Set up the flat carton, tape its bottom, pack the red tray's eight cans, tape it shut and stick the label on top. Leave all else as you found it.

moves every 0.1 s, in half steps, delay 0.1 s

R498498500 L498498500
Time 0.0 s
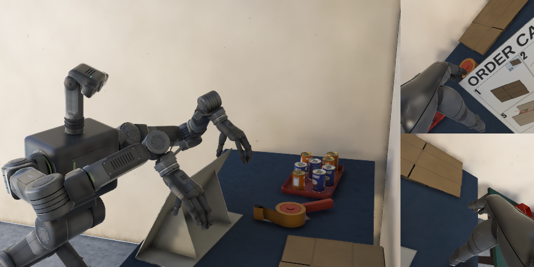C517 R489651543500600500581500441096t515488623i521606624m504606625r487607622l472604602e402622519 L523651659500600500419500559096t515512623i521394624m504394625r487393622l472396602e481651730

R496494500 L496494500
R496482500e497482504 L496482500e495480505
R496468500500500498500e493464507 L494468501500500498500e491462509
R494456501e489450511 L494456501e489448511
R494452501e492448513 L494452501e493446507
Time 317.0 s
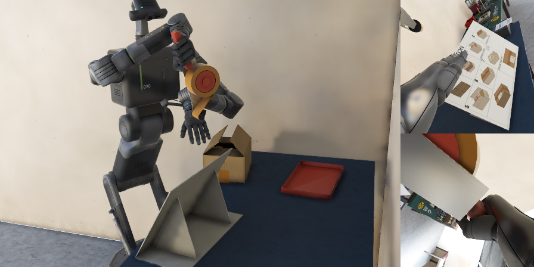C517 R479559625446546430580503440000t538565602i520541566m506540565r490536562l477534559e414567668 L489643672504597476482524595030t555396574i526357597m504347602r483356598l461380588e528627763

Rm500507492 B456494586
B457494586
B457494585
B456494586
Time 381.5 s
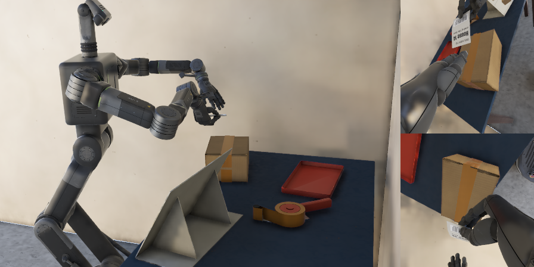C517 R512639753556522580497597475000t515540624i524550625m506550624r490543556l478542551e464614650 L502647816501600497452503588029t555396574i526357597m504347603r482355597l460378587e417596854

R498526500 Ll500497496
L498500498
hold
Ll499499498
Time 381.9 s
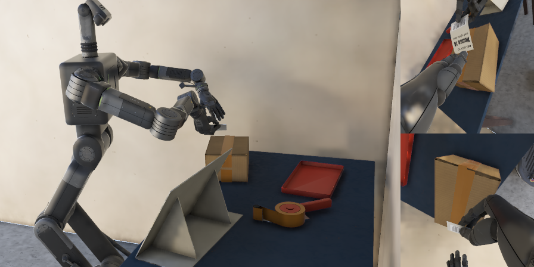C517 R512648755556524579497596473000t515540624i524550625m506550624r490543556l478542551e464615651 L502657813502600497452503588029t555396574i526357597m504347603r482355597l460377586e418599853

hold
hold
R500496498 L500496496l500497497
hold
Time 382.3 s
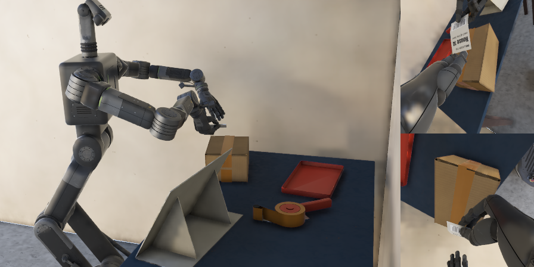C517 R512648755556524579497596472000t515540624i524550625m506550624r490543556l478542551e464615651 L502657813502600497452503588029t555396574i526357597m504347603r482355597l460378587e418599853

hold
hold
R496520498496504500500 L496512482l500501501
R494542500492506498500 L495530466
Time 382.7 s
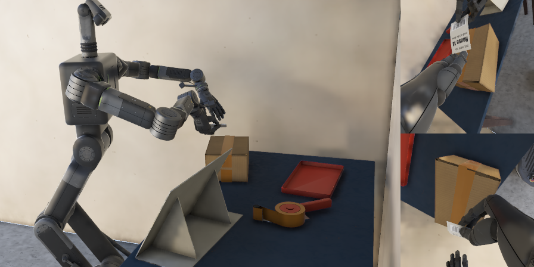C517 R512648755556524579497596472000t515540624i524550625m506550624r490543556l478542551e464615651 L502657813502600497452503588029t555396574i526357597m504347603r482355597l460376584e418599853

R492554502490508498500 L495542456498500500500l500501501
R494550500488508498500 L495540454
R492544500480506500500 L493538450e508512494
R496538496474504501500t503516494m499492495 L493538446
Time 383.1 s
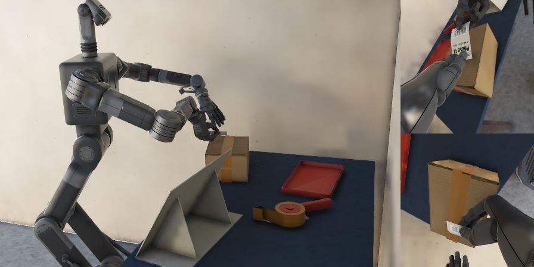C517 R512658755560529575496594467000t515540624i524550625m506550624r490543556l478542551e464618655 L501664805502600496452504588029t555396574i526357597m504347603r482355597l460377585e419603852

R496528498472502503500 L495538448
R498520496474502503500 L493540452
R498510498482500502500 L493538470
L496534486
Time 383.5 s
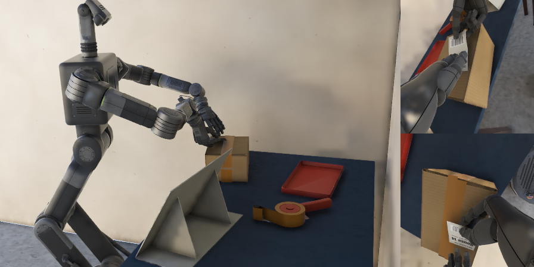C517 R511665754561542567495587450000t515540624i524550626m504550623r490543556l478542551e465617662 L500672796501600496452504588029t555396574i526357597m504347603r482355597l460377585e422606850

R498498498498500500500 L498534498
L498532498
L498520498
Lm500501502
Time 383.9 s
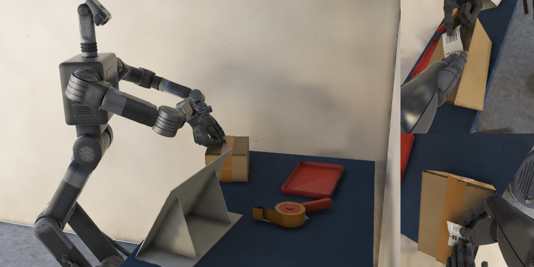C517 R511666754560545566494585447000t515540624i524550626m504550623r490543556l478542551e465616664 L500679794502600496452505588030t555396574i526357597m504345600r482355597l460377585e423610848

Lm500503503
Lm500504504
Lm500504504
Rt501508497i498495498m500496498
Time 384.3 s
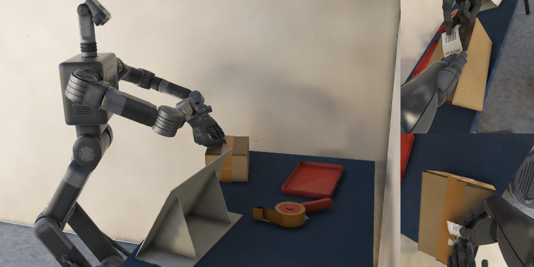C517 R511665754561545566494585447000t515540624i524550626m504550623r490543556l478542551e465616664 L500680794503600495452506588031t555396574i526356597m504344599r482355597l460377585e423610848

Rt501500500i500501500m500499500 Lm500503504
Rt500499500m500501500 Li501500500
Rt500499500i500502500m500502500 Lm500504505
Rt500498500i500502500m500502500 Lm500505506
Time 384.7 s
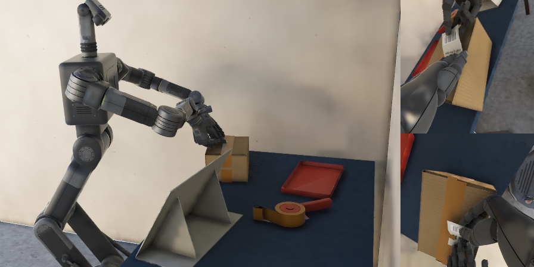C517 R511666754560545566494585447000t515538624i524551626m504551624r490543556l478542551e465616664 L500680794503600495452506588031t555396574i527356597m504344599r482355597l460377585e423610848

Rt500497500i500503500m500503500 Lm500505507
Rt500492500i500513500m500511501r500498503l501498502 Li500501500m500506507
Rt500491500i501516500m501513501r500499503l500499503 Lm500505506
Ri500517499m501510501r500498506l501498506
